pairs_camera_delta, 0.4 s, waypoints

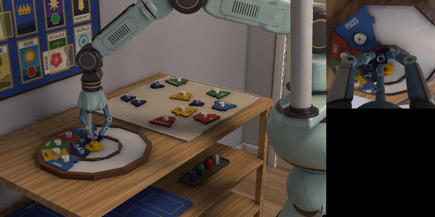R -221 78 1596, 0 93 38, 80 23 -56, 29, tips 0 -22 146, 20 11 146, -19 11 146. Base. Camera 707, -1 -93 -37

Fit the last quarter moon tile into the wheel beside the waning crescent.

position x=+10 y=-30 z=+20 grip=-1 thumb thumb_x=+0 thumb_y=+0 thumb_z=+0 index index_x=+0 index_y=+0 index_z=+0 middle middle_x=+0 middle_y=+0 middle_z=+0 | base forward=+0 left=+0 turn_left=+0.0
